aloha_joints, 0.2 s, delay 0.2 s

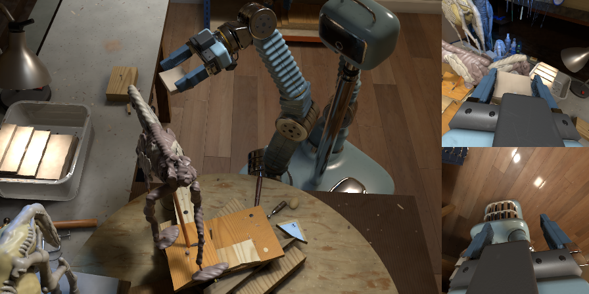R joints -21 10 3 67 -20 110 19, 425 -203 917, 0 0 -100, 0 -100 0, 94. L joints 46 -29 28 50 -56 86 18, 137 485 1229, 21 93 -31, 97 -24 -8, 70. Torso joints 237. Camera -478 920 1933, 44 -42 -79, -67 -74 2
[0.796, -0.510, 0.488, 0.880, -0.972, 1.505, 0.322, 0.74, -0.372, 0.177, 0.049, 1.174, -0.347, 1.921, 0.323, 1.00, 0.237]

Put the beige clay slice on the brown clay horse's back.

[0.688, -0.517, 0.360, 0.744, -1.028, 1.512, 0.150, 0.73, -0.373, 0.176, 0.050, 1.175, -0.348, 1.920, 0.324, 1.00, 0.237]
